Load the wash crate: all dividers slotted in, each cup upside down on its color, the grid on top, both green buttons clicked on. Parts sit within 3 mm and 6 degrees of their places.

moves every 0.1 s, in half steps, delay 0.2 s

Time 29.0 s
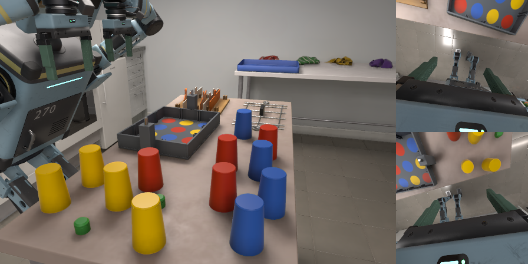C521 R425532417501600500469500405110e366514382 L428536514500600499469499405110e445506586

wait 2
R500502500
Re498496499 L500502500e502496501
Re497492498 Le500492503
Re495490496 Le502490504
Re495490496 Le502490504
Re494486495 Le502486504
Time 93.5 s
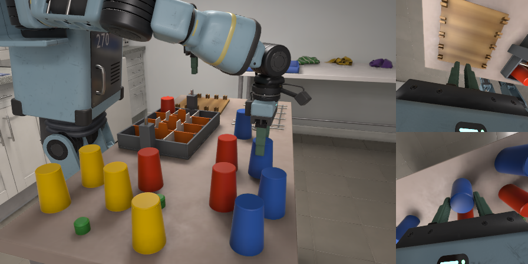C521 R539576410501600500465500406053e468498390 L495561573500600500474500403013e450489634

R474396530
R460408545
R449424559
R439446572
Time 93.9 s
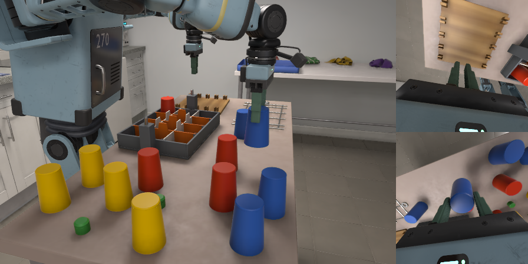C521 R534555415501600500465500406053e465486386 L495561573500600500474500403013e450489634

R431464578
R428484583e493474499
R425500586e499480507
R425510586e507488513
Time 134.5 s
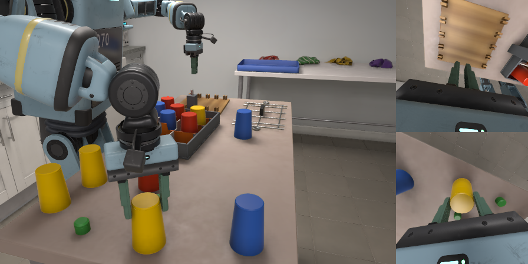C521 R477580352501600500406501466053e404497352 L495561573500600500474500403013e450489634

R499420537
R496424563
R495438585
R492454598
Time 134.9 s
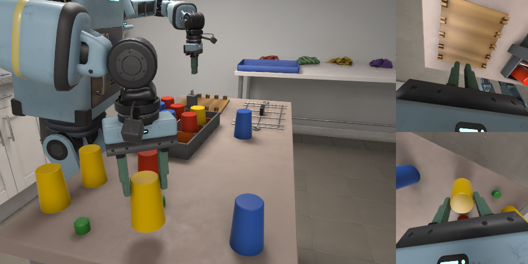C521 R476568356501600500406501466053e400497352 L495561573500600500474500403013e450489634

R493466603
R492472605e528484499
R492472608
R492468608
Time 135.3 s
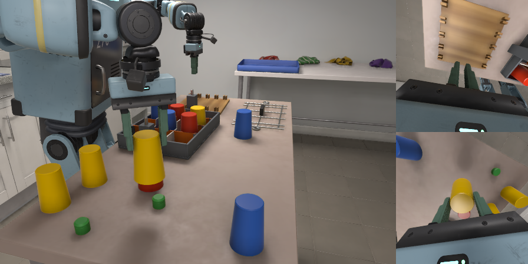C521 R475557375501600500406501466053e401496352 L495561573500600500474500403013e450489634

R489472608
R490472607
R492472608
R493472606e580460524
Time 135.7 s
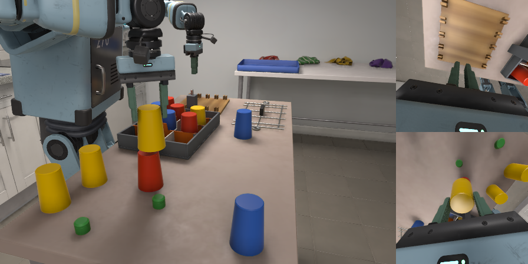C521 R472551398501600499406501466053e410491353 L495561573500600500474500403013e450489634

R493472606
R492472605
R492478605
R492492605e594462561
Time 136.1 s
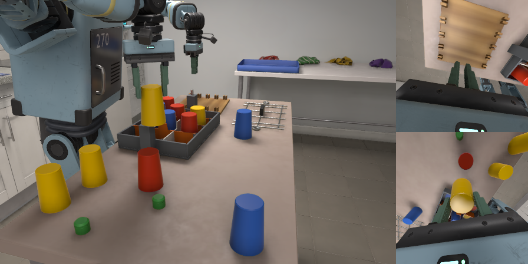C521 R471545421501600499406501466053e427483358 L495561573500600500474500403013e450488634

R493510601e592470567
R493532581
R496550558
R497564536
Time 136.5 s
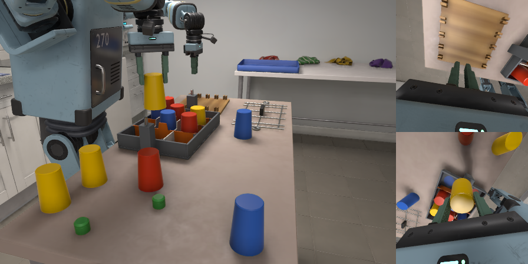C521 R468543444501600499406501466053e447475371 L495561573500600500474500403013e450488634

R497568520
R498560509
R499544504e513520510
R502522501
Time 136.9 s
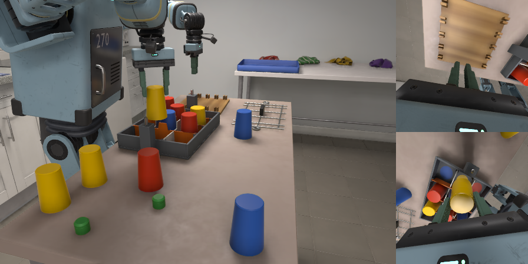C521 R468556453501600500406500466053e458481379 L495561573500600500474500403013e450489634

R500506500
hold
hold
R500510500
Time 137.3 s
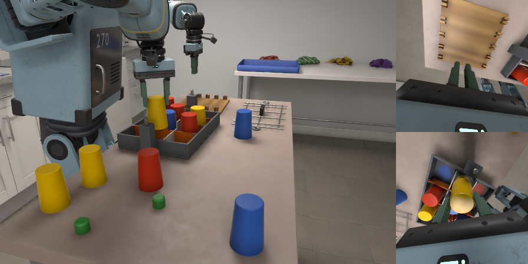C521 R468562453501600500406501466053e459484380 L495561573500600500474500403013e450488634

R500524500
R500542500499500502500
R498550499
R498552499
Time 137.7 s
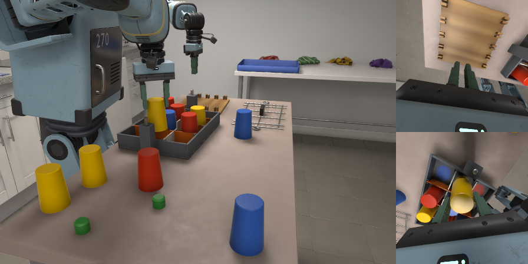C521 R467564453501600500406501466053e460485380 L495561573500600500474500403013e450488634

R500546500
R500538500
R500526500
R500512500
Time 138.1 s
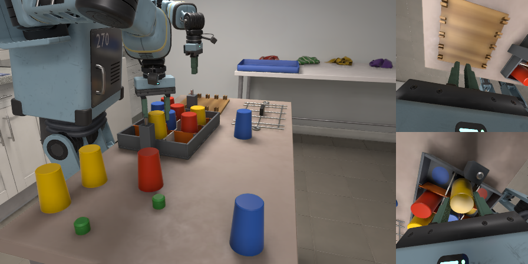C521 R467575453500600499406500466053e462492382 L495561573500600500474500403013e450489634

R500504500500500500510
R500500500500500500508e503494502
R500498500
R500484500
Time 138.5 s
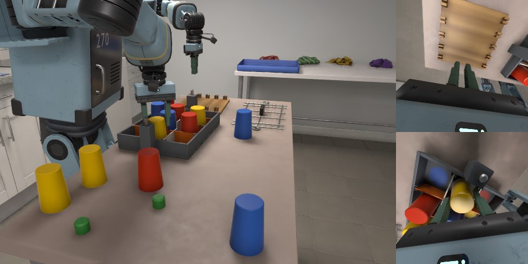C521 R467579453500600499406500466062e462495382 L495561573500600500474500403013e450488634

R502466497
R506440489
R513420477
R523420454
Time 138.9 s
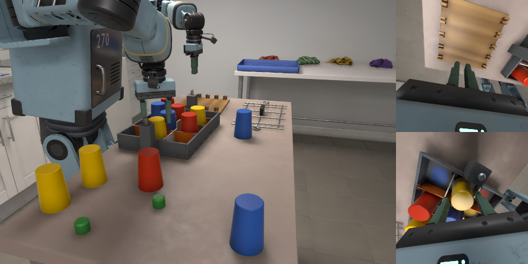C521 R468575453500600499406500466061e462492382 L495561573500600500474500403013e450489634

R534436433500500500506e437462448
R542462416e433480450
R547486410
R549502404
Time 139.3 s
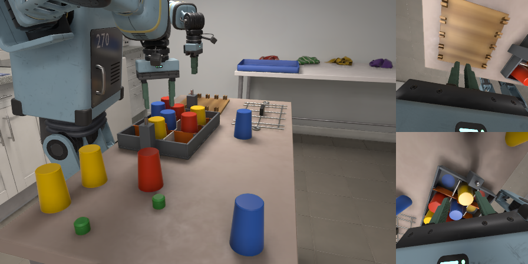C521 R472559444501600500406500466066e452483373 L495561574500600500474500403013e450489634

R549512404
R548514406
R549514404
R548512406e473506486
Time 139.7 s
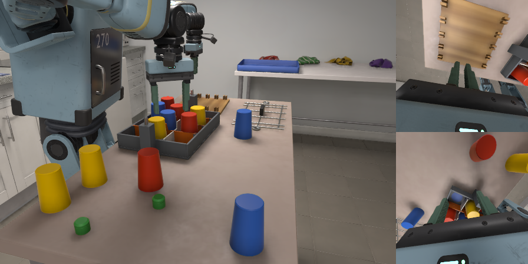C521 R483558424500600500406500466067e439485363 L495561573500600500474500403013e450489634

R548514406
R548512406
R548514406
R548512406
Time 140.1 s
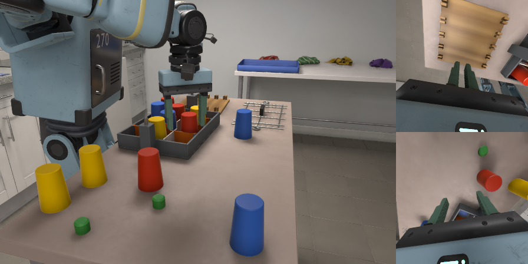C521 R493561404500600500406500466067e433487360 L495561573501600500474500403013e450488634

R550514407
R550514407
R551512405e526502512
R549512404
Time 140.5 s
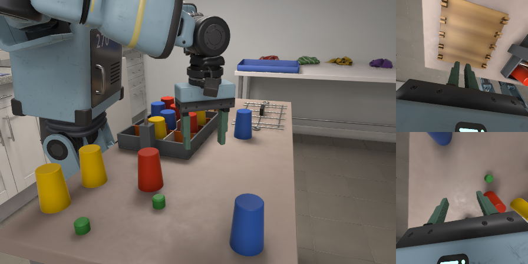C521 R504564383500600500406500466067e433489360 L495561573500600500474500403013e450489634

R548512406
R546514409
R541512421
R530516445
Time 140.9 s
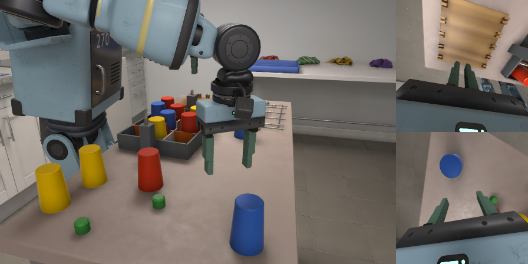C521 R515567363500600500406500466067e440491363 L495561573500600500474500403013e450489634

R516518469
R507512488
hold
hold
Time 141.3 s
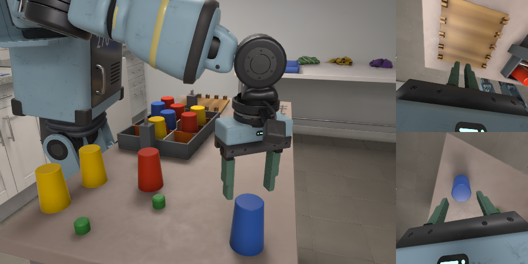C521 R521570351500600500406500466067e448496369 L495561573500600500474500403013e450489634

hold
R500510500
R500520500
R500532500
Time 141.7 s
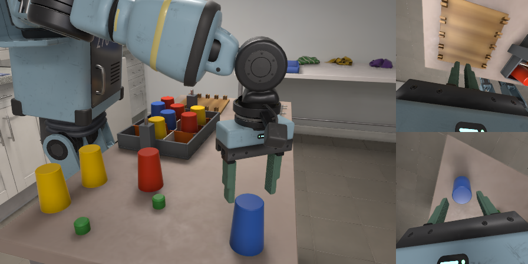C521 R521570350501600500406501466067e448496369 L495561573500600500474500403013e450489634

R500536500
R500534500
R500524500
R499512502
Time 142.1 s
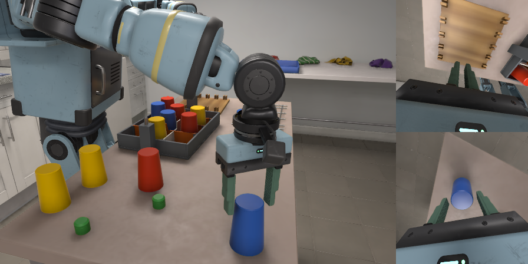C521 R521577350500600500406500466067e450499370 L495561573500600500474500403013e450489634

R499504502
hold
R500500500500500500483
hold
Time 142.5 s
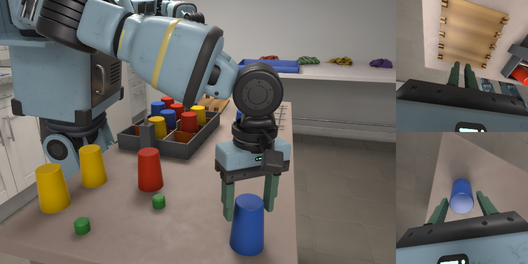C521 R521580350501600500406501466067e450501370 L495561573500600500474500403013e450489634

hold
hold
R500498500
R499486504500500500496
R496474515
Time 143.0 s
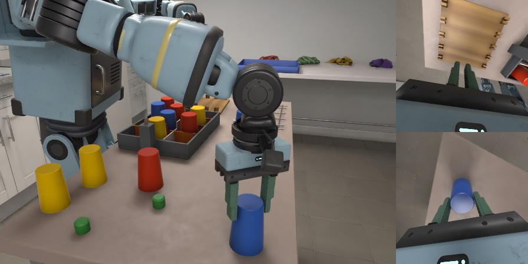C521 R521580350501600500406501466053e450501370 L495561573500600500474500403013e450489634

R486472540
R474478566
R468480587e463468476
R465482597e469470481
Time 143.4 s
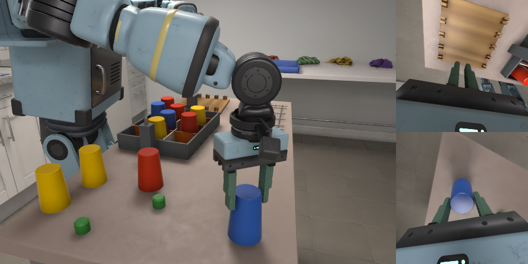C521 R520576355501600500406501466053e447498368 L495561573500600500474500403013e450489634

R463482600e475476486
R461486602
R464482601
R464484601502500501500
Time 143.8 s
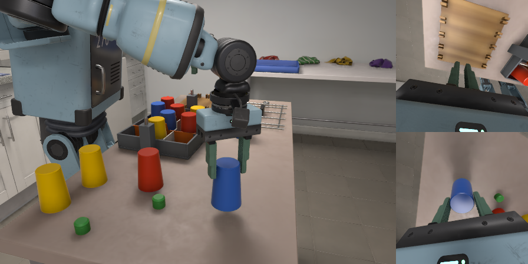C521 R512572374501600499406500466053e440492363 L495561573500600500474500403013e450489634

R464482599
R463482600
R465484600e517484511
R464484601e525482517
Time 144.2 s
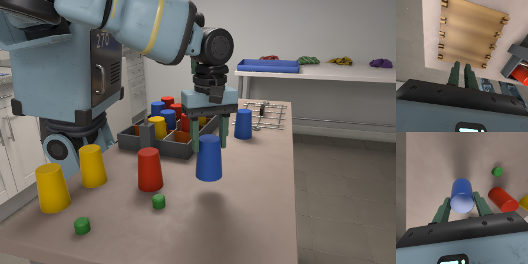C521 R504568396501600499406500467053e438489363 L495561573500600500474500403013e450489634

R464482599e530484521
R464482599e534484524
R463484600e542486530
R465484600e546486536
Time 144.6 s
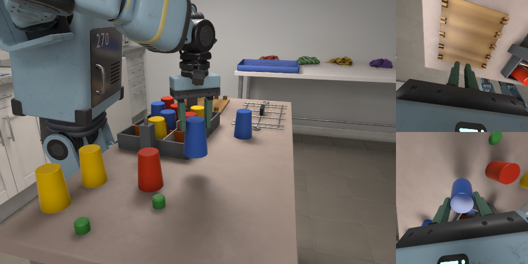C521 R496565417501600499406501466053e443486366 L495561573501600500474500403013e450488634

R467484594e546486538
R469486585e543488539
R477496558e532494530
R488504531e518500519
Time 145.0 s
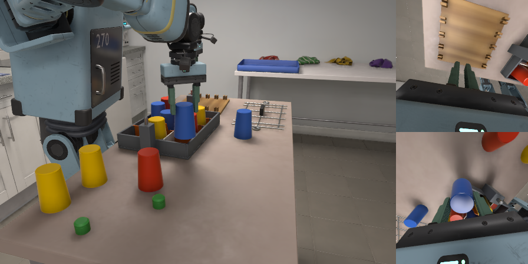C521 R489561438501600499406500466053e453483374 L495561573500600500474500403013e450489634

R496506512e507502508
Re502500501
hold
hold
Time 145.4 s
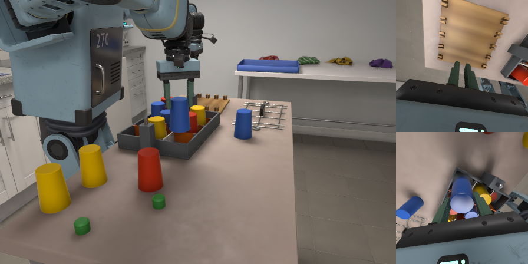C521 R485561446501600500406501466053e458482378 L495561573501600500474500403013e450488634

R500510500 L508500486500500500540
R498526499 L519504469500500500540
R498544499 L536508444500500500540
R500552500501500498500 L548510426500500500537
